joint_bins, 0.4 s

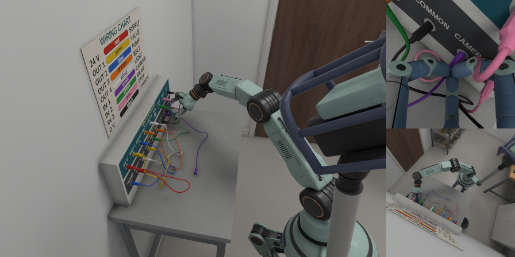R joints 30 35 60 59 62 7, 696 -183 75, 62 44 -65, 53 -84 -7, 3, tips 0 -9 134, 9 5 130, -7 7 134. Torso joints 89. Base. Camera 131 664 829, 35 -68 -64, -89 -45 -2

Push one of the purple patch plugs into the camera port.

128 128 128 128 128 128 42 128 119 129 132 130 129 118 134 129 128 128 128 128
